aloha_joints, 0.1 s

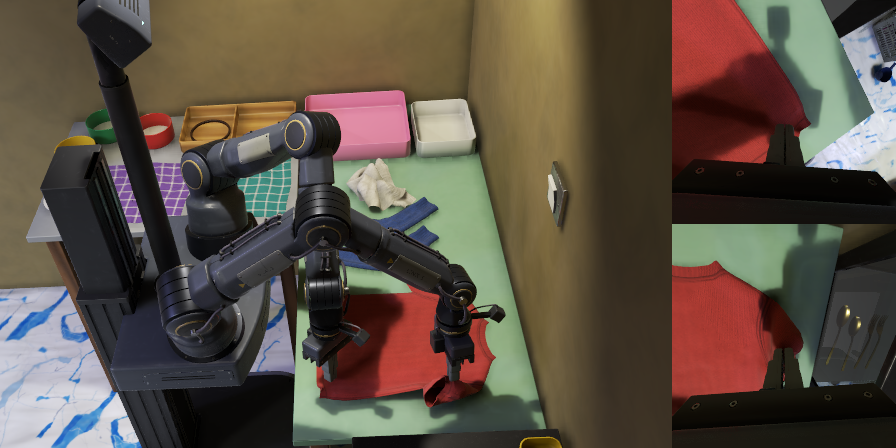R joints -13 55 -21 78 -18 49 1, 571 -239 84, 1 -18 -98, 20 -96 18, 2. L joints -39 69 16 95 -44 32 46, 315 -191 34, -1 -18 -98, -65 -75 14, 0. Torso joints 536. Base. Camera 391 -1149 1368, -3 73 -68, 100 -2 -6
[-0.673, 1.208, 0.278, 1.666, -0.771, 0.551, 0.804, 0.00, -0.219, 0.959, -0.358, 1.364, -0.319, 0.862, 0.019, 0.02, 0.536, 0.000, 0.000, 0.000]

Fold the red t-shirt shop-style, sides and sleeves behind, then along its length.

[-0.634, 1.165, 0.272, 1.737, -0.783, 0.466, 0.810, 0.05, -0.324, 0.971, -0.398, 1.368, -0.341, 0.899, 0.122, 0.04, 0.536, 0.000, 0.000, 0.000]
